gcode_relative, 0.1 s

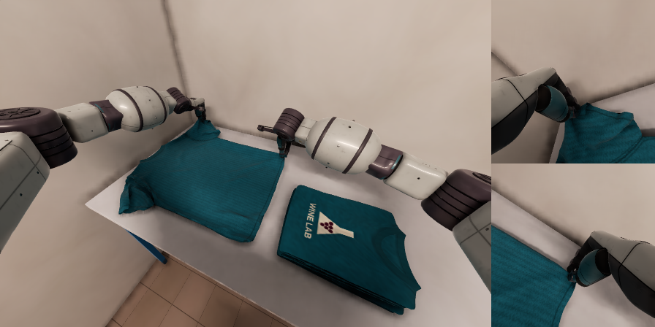R 859 -73 63, 3 -2 -100, 96 -27 3, 0, tips 19 47 154, 29 64 155, 6 64 154. L 1058 388 108, 34 1 -94, -94 0 -34, 0, tips 18 -48 154, 30 -60 154, 6 -63 154. Base. Head 9 43. Camera 229 12 560, 72 11 -68, 15 -99 0

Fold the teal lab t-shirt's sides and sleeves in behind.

T1 G91 G1 X-6.1 Y1.6 Z3.3 A0.0 B-0.8 C0.0 S0.0
T2 G91 G1 X-12.5 Y3.9 Z7.8 A0.1 B0.1 C-0.5 S0.0
